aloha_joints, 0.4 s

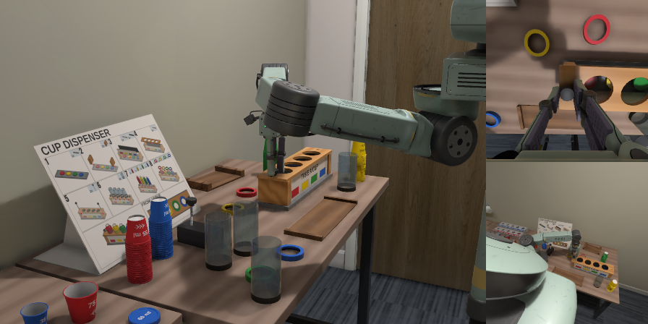R joints -49 102 81 115 75 93 -67, 652 -79 117, 0 0 -100, -1 -100 0, 24. Torso joints 618. Base. Camera 125 1189 507, 42 -87 -26, -90 -44 -1
[-0.848, 1.784, 1.420, 2.008, 1.315, 1.615, -1.173, 0.20, 0.618, 0.000, 0.000, 0.000]

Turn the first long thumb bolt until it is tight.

[-0.833, 1.701, 1.366, 2.007, 1.366, 1.698, -0.215, 0.11, 0.617, 0.000, 0.000, 0.000]
